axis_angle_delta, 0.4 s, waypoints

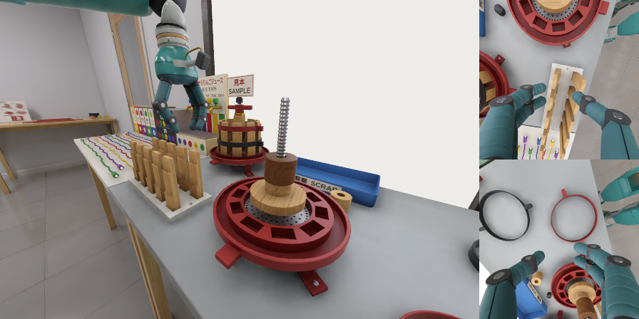R 387 -144 214, 0 0 -100, -82 57 0, 44, tips 0 -31 145, 12 30 146, -12 30 147. L 464 318 204, -1 -7 -100, -99 11 0, 40, tips 0 29 145, 12 -28 146, -12 -28 146. Base. Head 27 20. Camera 191 42 253, 84 43 -34, 45 -89 0

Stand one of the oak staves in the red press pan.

right position: -0.1 0.0 0.0; gripper: 4.5; thumb: 0.0 -0.1 0.0; index: 0.0 0.1 0.0; middle: 0.0 0.1 -0.1
left position: 1.0 -1.1 0.6; rotation: 0.42 -0.07 -0.91 8.5; gripper: 4.0; thumb: 0.0 0.0 0.0; index: 0.0 0.0 0.0; middle: 0.0 0.0 0.0
base: 0.0 0.0 0.0
